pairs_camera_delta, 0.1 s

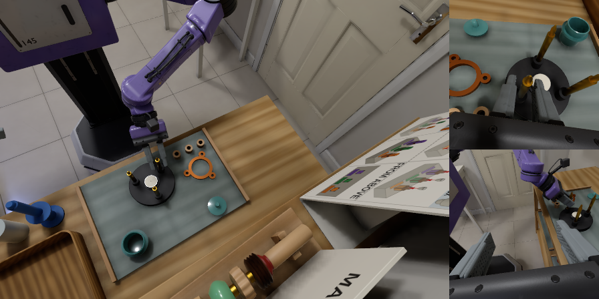R -515 -76 534, 75 -20 63, 50 80 -34, 94. L -197 41 713, 17 92 35, -93 27 -24, 26. Camera 781, 12 -40 -91

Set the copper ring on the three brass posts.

R: position x=+0 y=+0 z=+0 | L: position x=+0 y=+0 z=+0 rotation rx=+0.0 ry=-0.1 rz=+0.0
